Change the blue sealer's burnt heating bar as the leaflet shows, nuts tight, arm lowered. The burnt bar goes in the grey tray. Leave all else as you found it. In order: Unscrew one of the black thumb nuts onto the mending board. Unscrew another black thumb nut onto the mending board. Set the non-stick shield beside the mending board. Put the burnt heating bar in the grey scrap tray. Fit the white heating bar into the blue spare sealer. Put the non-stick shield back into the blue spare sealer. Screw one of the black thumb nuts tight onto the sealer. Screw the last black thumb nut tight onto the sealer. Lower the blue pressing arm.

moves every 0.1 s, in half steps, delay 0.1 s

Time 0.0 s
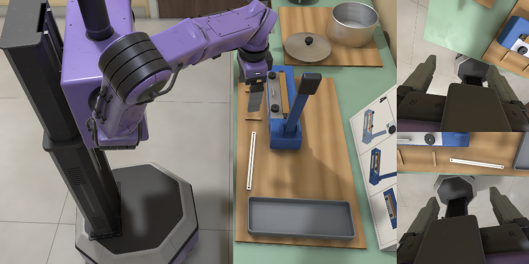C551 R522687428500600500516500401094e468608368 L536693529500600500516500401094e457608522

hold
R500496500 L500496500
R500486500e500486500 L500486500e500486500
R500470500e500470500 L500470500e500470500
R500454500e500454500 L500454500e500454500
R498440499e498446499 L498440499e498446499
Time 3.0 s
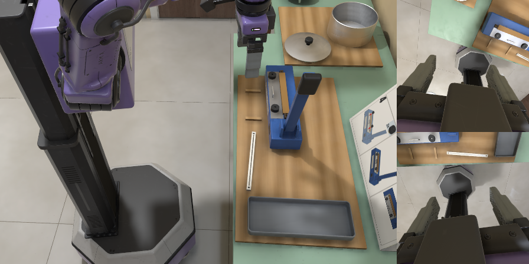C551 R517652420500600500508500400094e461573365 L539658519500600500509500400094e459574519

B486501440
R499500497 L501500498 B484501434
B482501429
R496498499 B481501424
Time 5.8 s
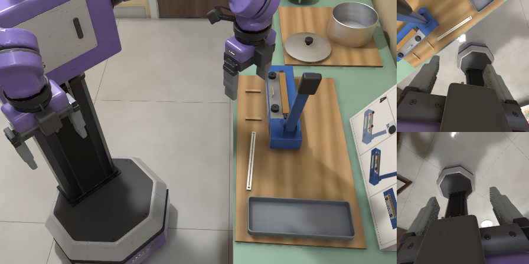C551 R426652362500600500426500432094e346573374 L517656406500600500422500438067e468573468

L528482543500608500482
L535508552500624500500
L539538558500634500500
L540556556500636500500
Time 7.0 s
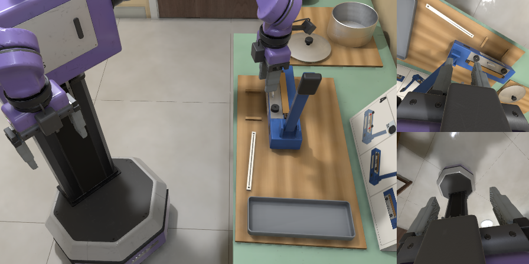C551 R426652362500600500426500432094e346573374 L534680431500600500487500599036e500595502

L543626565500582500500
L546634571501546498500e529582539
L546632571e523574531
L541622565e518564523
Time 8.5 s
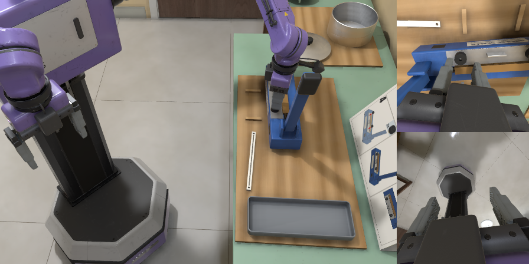C551 R426652362500600500426500432094e346573374 L547717450500600500531500595036e510619512

L489488501
L489490501500498500500
hold
hold
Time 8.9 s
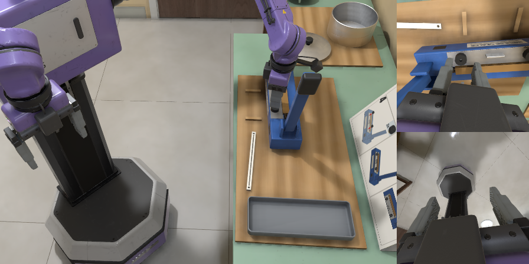C551 R426652362500600500426500432094e346573374 L545715450500600500531500595036e509618514

hold
hold
L501510496
L503522492
L503532492
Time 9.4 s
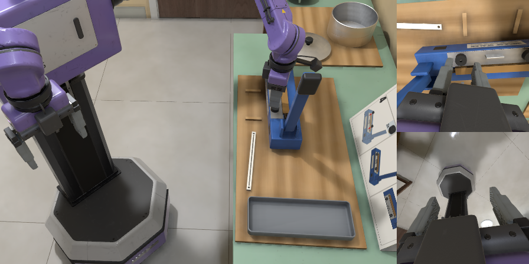C551 R426652362500600500426500432094e346573374 L545715450500600500530500595036e509618514

L501534496
L501528498
L500522500
L500514500
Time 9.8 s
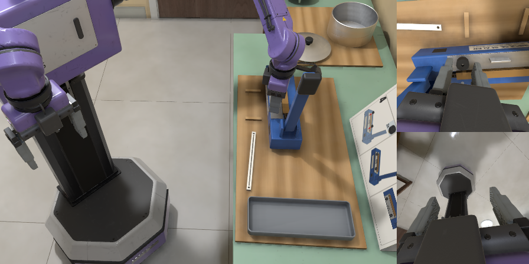C551 R426652362500600500426500432094e346573374 L545720449500600500530500595036e511619510

L500508500500500500464
hold
hold
hold
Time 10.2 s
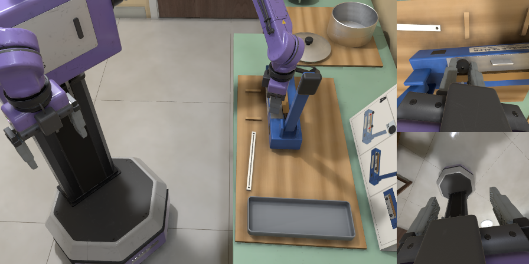C551 R426652362500600500426500432094e346573374 L545722449500600500530500595023e511620509

L500502500500492500500
L500502500500454500500
L500502500500410500500e499482485
L500502500500374500500
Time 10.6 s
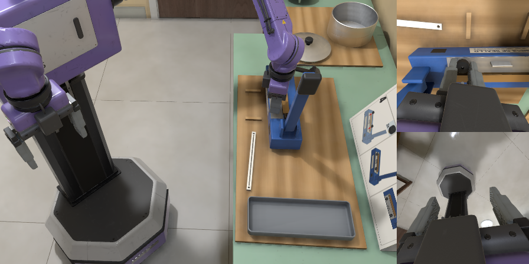C551 R426652362500600500426500432094e346573374 L545722449500600500525500597023e511619509

L500502500500358500500
L500502500500354500500e496462463
L500502500500352500500
L500502500500352500500
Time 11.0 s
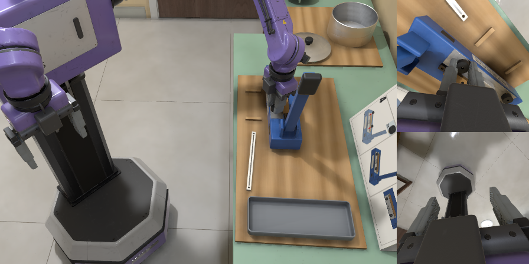C551 R426652362500600500426500432094e346573374 L545722449500600500445500584023e511614504

L500502500500352500500
L500502500500352500500e488460443
L500502500502352501500
L500502500502352501500
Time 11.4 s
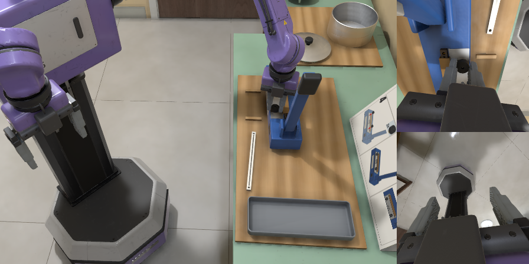C551 R426652362500600500426500432094e346573374 L545722449500600499401500516023e509607496

L500502500502352501500e483470437
L500502500500352500500
L500502500500352500500
L500502500500352500500
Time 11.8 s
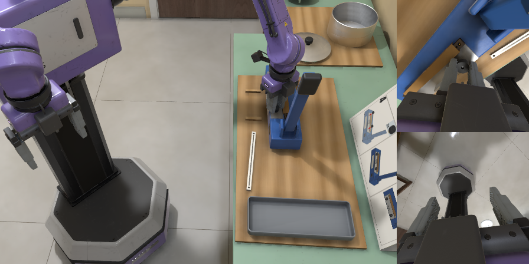C551 R426652362500600500426500432094e346574374 L545722449500600500415500447023e507602486

L500502500502352501500
L500502500502352501500
L498502499502352501500
L498502499502352501500
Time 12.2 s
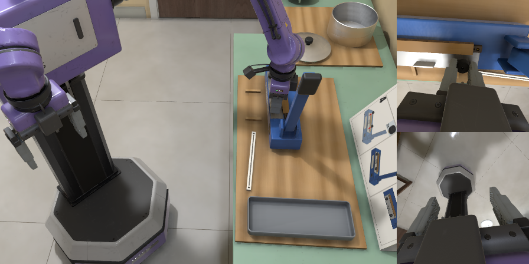C551 R426652362500600500426500432094e346574374 L545722449500600500493500400023e503599476

L498502499502352501500e480496447
L498502499502352501500
L498502499502360501500
L498502499500398500500
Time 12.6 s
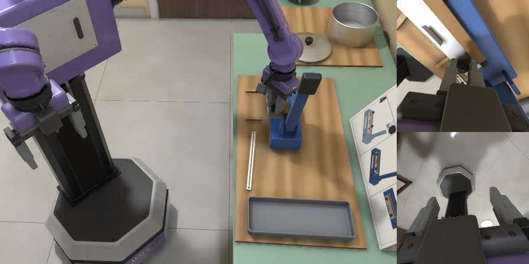C551 R426652362500600500426500432094e346573374 L545722449500600500569500427023e500599467

hold
hold
hold
hold
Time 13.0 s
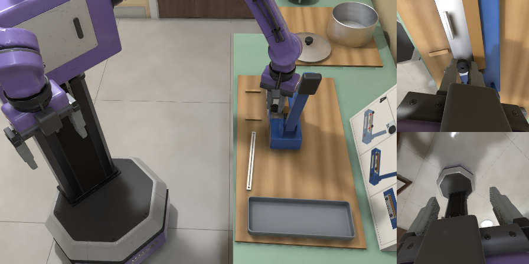C551 R426652362500600500426500432094e346573374 L545722449500600500589500455023e498599462

hold
L498502499500500500510
L498502499500502500508
L500500500
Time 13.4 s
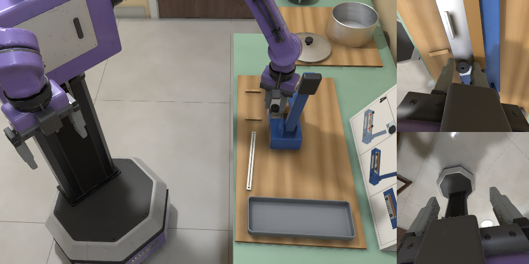C551 R426652362500600500426500432094e346573374 L545722449500600500589500455033e498599462

hold
L500498500500526500500
L500500500500574500500
L500500500500618500500
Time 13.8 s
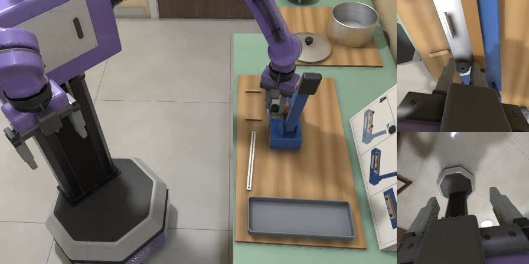C551 R426652362500600500426500432094e346573374 L545722449500600500586500449031e498599462

L500500500500646500500
L500500500500656500500
L500500500500658500500
L500500500500658500500
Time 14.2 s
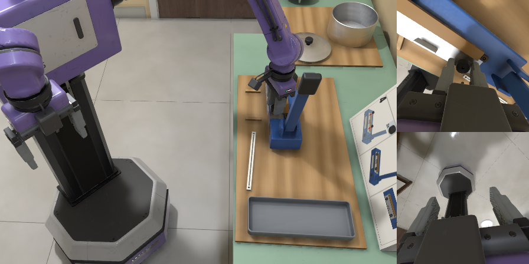C551 R426652362500600500426500432094e346573374 L545722449500600500525500403031e501599470

L500500500500658500500e524514567
L500500500500660500500
L500500500500660500500
L502500501500658500500
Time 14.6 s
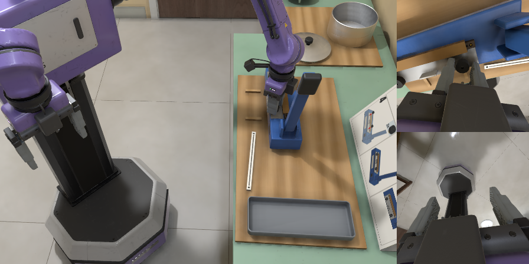C551 R426652362500600500426500432094e346573374 L545722449500600500449500414031e505600480

L500500500500658500500
L500500500500658500500e518536572
L501500498500658500500
L500500500498658499500
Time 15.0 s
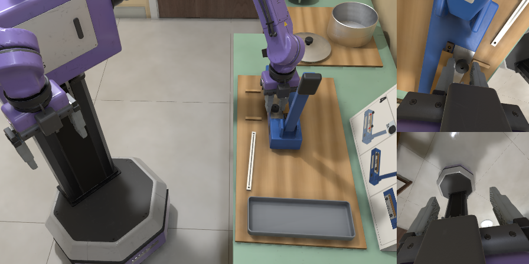C551 R426652362500600500426500432094e346573374 L545722449499600500400499496031e508605491

L502498501498658499500
L502500501498660499500e510546558
L500500500501660498500
L500500500501660498500
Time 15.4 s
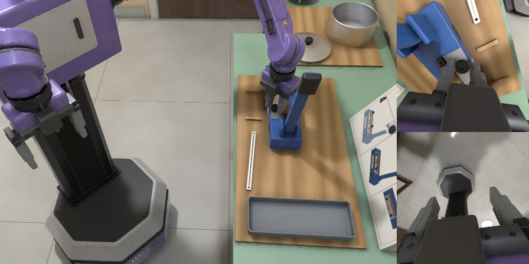C551 R426652362500600500426500432094e346574374 L545722449499600500434500576031e510612501

L500500500500658500500e504544544
L500500500500658500500
L500500500500658500500
L502500501500632500469
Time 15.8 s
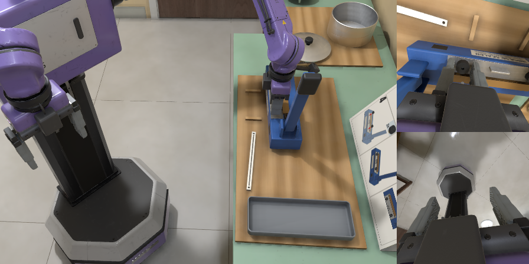C551 R426652362500600500426500432094e346573374 L545722449500600500517500598031e511619508

L500500500500586500500
hold
hold
L500500500498476499500
